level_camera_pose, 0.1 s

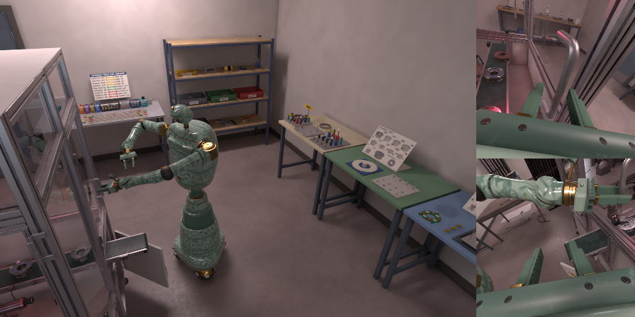R -775 1069 1763, 31 40 -86, -95 16 -27, 44. L -914 1114 1565, -96 28 6, 6 -1 100, 40. Base. Camera 2198, 0 49 87, 100 0 0
R306767691531540414405516473044 L272779641404528506506499600040 B500500500

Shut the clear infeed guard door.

L279776641
